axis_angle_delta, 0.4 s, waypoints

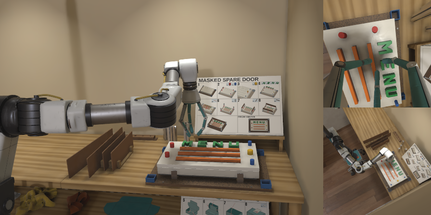R 519 -631 152, 6 -2 -100, 77 -64 6, 33, tips 0 -23 200, 20 11 199, -20 12 199. Base. Camera -784 -809 609, 94 23 -25, 22 -97 -6

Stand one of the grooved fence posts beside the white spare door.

position: 9.6 5.5 -0.1; rotation: 0.06 -0.12 -0.99 33.3; gripper: 3.3; thumb: 0.0 0.0 0.0; index: 0.1 0.1 0.0; middle: 0.0 0.0 0.0
base: 0.0 0.0 0.0
